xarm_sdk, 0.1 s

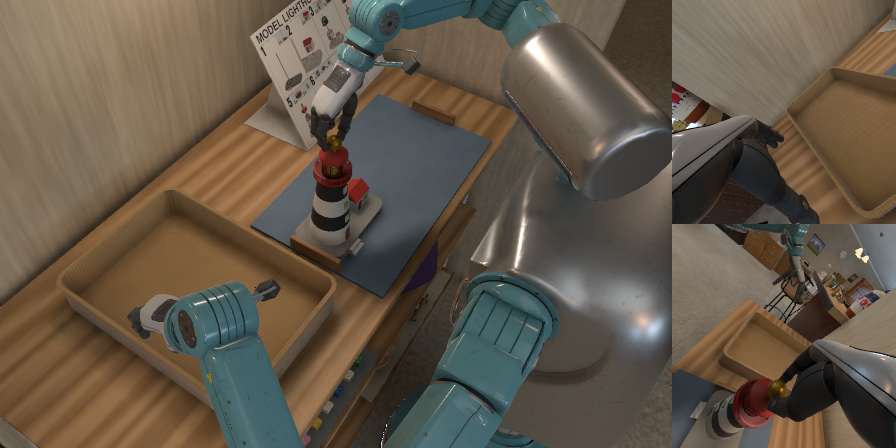R 481 -25 277, -2 -1 -100, 26 97 -1, 10, tips 14 30 125, 15 66 126, 6 44 70. L 443 422 247, 0 0 -100, -100 0 0, 96, tips 15 12 123, 21 -106 124, 4 -106 125. Base. Camera 85 647 975, 32 -56 -77, -84 -53 4
right.set_servo_cartesian([481.4, -24.9, 276.9, -179.3, -1.0, 165.1])
right.set_gripper_position(90)
right.move_thumb(13.9, 29.7, 124.9)
right.move_index(15.4, 65.6, 125.6)
right.move_middle(6.2, 44.3, 69.8)
left.set_servo_cartesian([443.1, 422.1, 246.8, 180.0, 0.0, -90.0])
left.set_gripper_position(850)
left.move_thumb(15.1, 12.0, 123.1)
left.move_index(21.2, -105.6, 124.2)
left.move_middle(4.1, -106.2, 125.3)
base.move(0.0, 0.0, 0.0)

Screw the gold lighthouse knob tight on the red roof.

right.set_servo_cartesian([480.5, -24.5, 277.0, -179.2, -1.0, 165.0])
right.set_gripper_position(142)
right.move_thumb(15.8, 25.1, 124.9)
right.move_index(14.5, 70.2, 125.6)
right.move_middle(6.2, 44.2, 69.0)
left.set_servo_cartesian([442.9, 422.2, 246.8, 180.0, 0.0, -90.0])
base.move(-0.1, -0.1, 0.0)
